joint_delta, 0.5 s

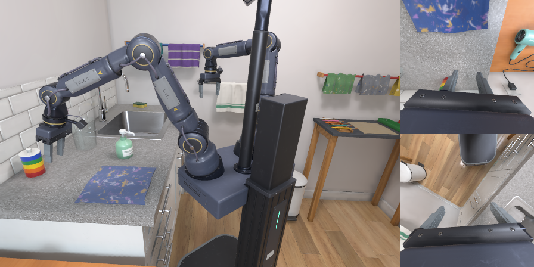R joints -28 15 -12 92 -16 80 20, 428 -169 1155, 0 0 -100, 0 100 0, 110. L joints 48 11 -12 88 -8 52 -11, 290 636 1059, 14 18 -97, -72 69 3, 44. Torso joints 563. Base. Camera -564 657 1451, 73 -56 -39, -60 -80 3

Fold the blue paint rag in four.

L548488517528532511246500 B500500500
